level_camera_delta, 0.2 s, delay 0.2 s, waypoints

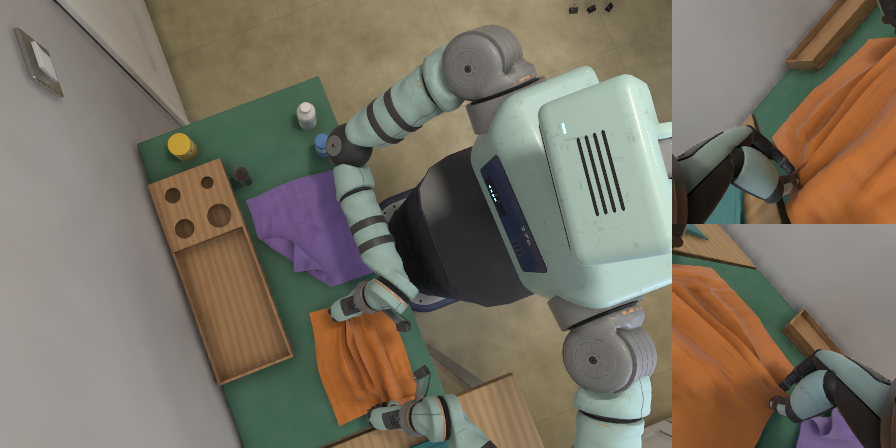R 16 1145 -59, 0 100 1, -94 0 -34, 0, tips 12 33 104, 14 47 104, 5 38 53. L 92 1146 -265, -1 100 0, 94 1 34, 0, tips 13 -30 103, 15 -44 103, 5 -37 53. Base. Camera 1165, 0 99 11, 100 0 0

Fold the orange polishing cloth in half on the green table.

R497469499500500500500t501510496i501492497m500500501 L497469499501501500500t500494498i501506498m500501501 B500500500
